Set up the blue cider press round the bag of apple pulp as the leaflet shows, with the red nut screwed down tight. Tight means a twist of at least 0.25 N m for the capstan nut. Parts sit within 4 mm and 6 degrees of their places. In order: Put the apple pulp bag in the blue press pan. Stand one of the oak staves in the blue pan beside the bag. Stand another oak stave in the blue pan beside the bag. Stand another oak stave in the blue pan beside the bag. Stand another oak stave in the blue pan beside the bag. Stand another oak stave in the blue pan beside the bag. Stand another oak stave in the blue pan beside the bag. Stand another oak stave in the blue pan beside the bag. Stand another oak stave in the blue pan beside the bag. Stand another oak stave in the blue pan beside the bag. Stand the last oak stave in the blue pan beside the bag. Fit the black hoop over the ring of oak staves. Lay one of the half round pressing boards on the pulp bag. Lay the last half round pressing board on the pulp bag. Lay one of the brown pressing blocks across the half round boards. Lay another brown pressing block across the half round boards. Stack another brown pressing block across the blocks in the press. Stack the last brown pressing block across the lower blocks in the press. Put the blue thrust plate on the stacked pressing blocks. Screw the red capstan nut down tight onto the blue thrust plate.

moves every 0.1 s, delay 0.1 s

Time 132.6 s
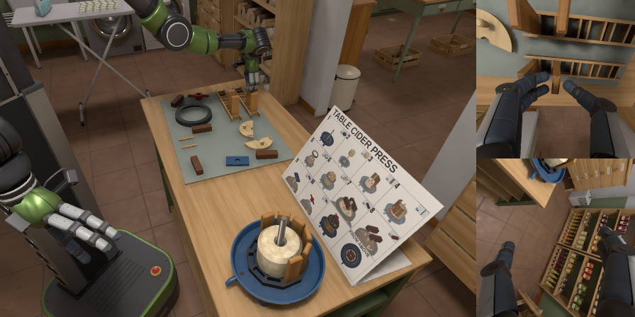C542 R441619326571564471559423476126t500425646i512574647m488574647e337599368 L521664547500600500469500595018t500519645i512483646m488484647e456582487

Lt500496500i500505500m500505500
Lt500496500i500505500m500505500
Li500505500m500505500
Lt500499501i500505500m500505500
Lt500495498i500504498m500505498
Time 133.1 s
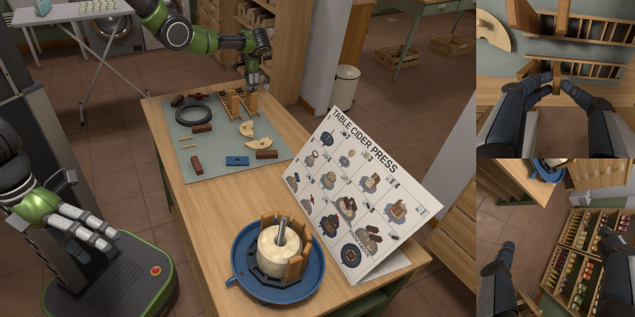C542 R441619325571564471559423476126t500425646i512574647m488574647e337599368 L521664547500600500469500595009t500515645i512488647m488489647e456582487

Lt500482491i500512494m500513493
L498498499t500471483i500521489m500522488
L498488499t500469480i500524487m500525486
L498475499t500470482
L499458498t500471483
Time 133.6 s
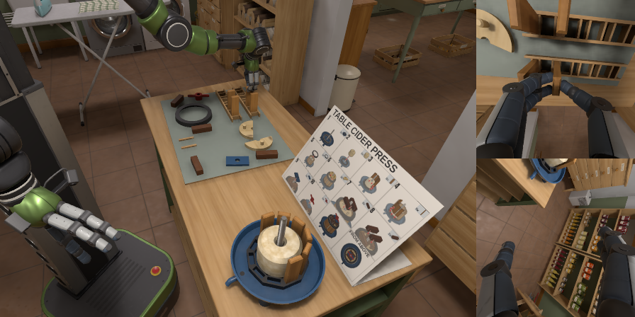C542 R441619326571564471559423476126t500425646i512574647m488574647e337599368 L521661547500600500469500595005t500513644i512490646m488490646e455583486

L499444495500502500500
L499436486500505500500t500472483
L498436474500510500500
L498443459499516500500
L497452445499522501500
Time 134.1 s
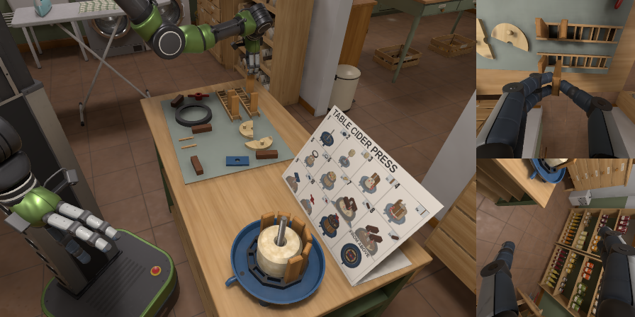C542 R441619326571564471559423476126t500425646i512574647m488574647e337599368 L521638540501600500478500598005t500512643i512490646m488490646e449588481

L497465431499528501500
L497476422499531501500
L497484416499533500500
L497489414498534500500
L496491413498534500500
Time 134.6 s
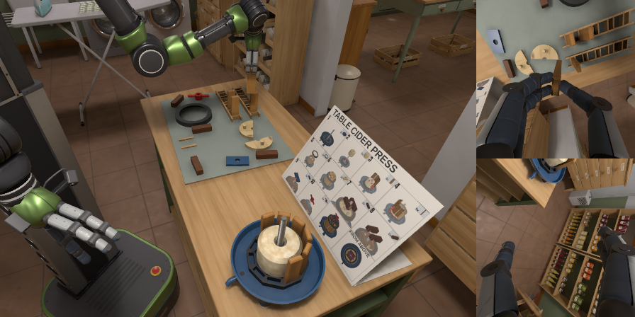C542 R441619325571564471559423476126t500425646i512574647m488574647e337599368 L519627510500600499519501598005t500512643i512490646m488490646e437595467

L497492413498534500500
L497492413498534500500
L497492413498533500500
L497492413498533500500
L497492413498532500500
